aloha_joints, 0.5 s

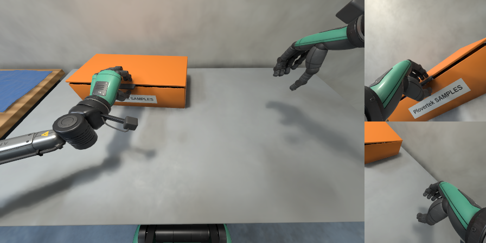R joints 91 82 -54 122 81 -78 31, 503 -299 162, -1 0 -100, 99 14 -1, 52, tips 14 14 124, 21 80 125, 4 80 125, -13 81 121, -28 83 109. L joints 76 77 -81 141 -20 -61 96, 544 186 106, 76 -5 -65, -64 6 -76, 30, tips 15 -25 124, 21 -69 126, 4 -70 125, -12 -70 122, -27 -71 109. Torso joints 142. Base. Head 0 38. Camera 197 0 368, 60 0 -80, 0 -100 0
[1.321, 1.343, -1.417, 2.469, -0.351, -1.063, 1.670, 0.31, 0.015, -0.025, 0.124, 0.021, -0.069, 0.126, 0.004, -0.070, 0.125, -0.012, -0.070, 0.122, -0.027, -0.071, 0.109, 1.581, 1.429, -0.947, 2.124, 1.406, -1.363, 0.548, 0.54, 0.014, 0.014, 0.124, 0.021, 0.080, 0.125, 0.004, 0.080, 0.125, -0.013, 0.081, 0.121, -0.028, 0.083, 0.109, 0.142, 0.000, 0.000, 0.000, -0.001, 0.665]

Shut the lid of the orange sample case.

[1.308, 1.335, -1.425, 2.456, -0.366, -1.061, 1.678, 0.28, 0.015, -0.025, 0.124, 0.022, -0.067, 0.126, 0.004, -0.066, 0.125, -0.012, -0.070, 0.122, -0.028, -0.072, 0.109, 1.582, 1.426, -0.947, 2.120, 1.405, -1.365, 0.547, 0.54, 0.015, 0.013, 0.124, 0.021, 0.080, 0.125, 0.004, 0.081, 0.125, -0.013, 0.081, 0.121, -0.028, 0.083, 0.109, 0.141, 0.000, 0.000, 0.000, 0.001, 0.665]
